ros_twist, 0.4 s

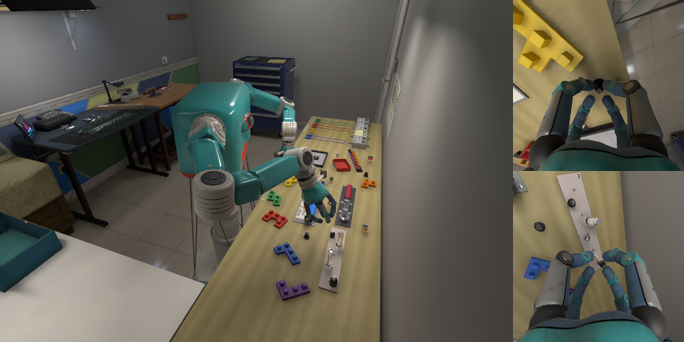R 424 -402 168, 45 -13 -88, 20 -95 24, 22, tips 0 -18 123, 17 0 123, 0 17 123, -18 0 123. L 314 136 28, 0 0 -100, -100 -7 0, 21, tips 0 17 123, 17 0 123, 0 -17 123, -17 0 123. Base. Camera 275 -1084 745, -8 85 -52, 100 9 -2

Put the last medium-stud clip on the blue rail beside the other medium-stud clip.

right_twist: {linear: {x: 0.000, y: 0.000, z: 0.000}, angular: {x: 0.00, y: 0.00, z: 0.00}}
right_gripper: {position: 0.022}
right_thumb: {thumb_x: 0.000, thumb_y: 0.000, thumb_z: 0.000}
right_index: {index_x: 0.000, index_y: 0.000, index_z: 0.000}
right_middle: {middle_x: 0.000, middle_y: 0.000, middle_z: 0.000}
right_ring: {ring_x: 0.000, ring_y: 0.000, ring_z: 0.000}
left_twist: {linear: {x: 0.001, y: 0.000, z: -0.017}, angular: {x: 0.00, y: 0.00, z: 0.00}}
left_gripper: {position: 0.021}
left_thumb: {thumb_x: 0.000, thumb_y: 0.000, thumb_z: 0.000}
left_index: {index_x: 0.000, index_y: 0.000, index_z: 0.000}
left_middle: {middle_x: 0.000, middle_y: 0.000, middle_z: 0.000}
left_ring: {ring_x: 0.000, ring_y: 0.000, ring_z: 0.000}
cmd_vel: {linear: {x: 0.000, y: 0.000}, angular: {z: 0.000}}
